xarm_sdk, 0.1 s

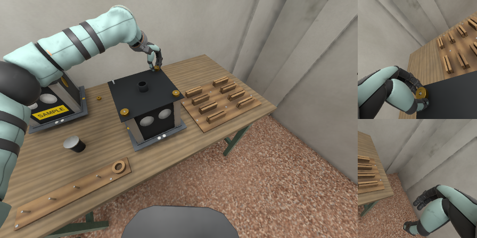R 443 -417 1122, 0 0 -100, 82 -57 0, 36, tips 12 15 104, 17 64 105, 4 64 105. L 675 118 998, 0 0 -100, -88 47 0, 18, tips 13 -24 104, 18 -55 105, 3 -52 105. Base. Head 2 42. Camera 177 2 1300, 60 2 -80, 3 -100 -1
right.set_servo_cartesian([443.3, -417.1, 1121.8, -180.0, 0.0, 55.1])
right.set_gripper_position(378)
right.move_thumb(12.5, 15.3, 104.3)
right.move_index(17.4, 63.7, 105.4)
right.move_middle(3.8, 63.8, 105.3)
left.set_servo_cartesian([674.9, 117.6, 997.7, 179.9, 0.2, -118.2])
left.set_gripper_position(186)
left.move_thumb(12.7, -23.6, 103.9)
left.move_index(18.2, -55.4, 105.3)
left.move_middle(3.2, -52.2, 105.4)
base.move(0.0, 0.0, 0.0)
head.move(1.9, 41.8)

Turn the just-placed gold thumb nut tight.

right.set_servo_cartesian([442.6, -417.4, 1122.0, -179.9, -0.1, 55.1])
right.set_gripper_position(376)
right.move_thumb(12.0, 14.6, 104.4)
right.move_index(17.4, 63.9, 105.4)
left.set_servo_cartesian([674.3, 117.0, 997.1, 179.7, 0.0, -145.3])
left.set_gripper_position(28)
left.move_thumb(13.3, -25.7, 104.0)
left.move_index(17.9, -51.2, 104.2)
left.move_middle(3.4, -50.5, 104.3)
base.move(-0.2, -0.1, 0.0)
head.move(2.0, 41.8)
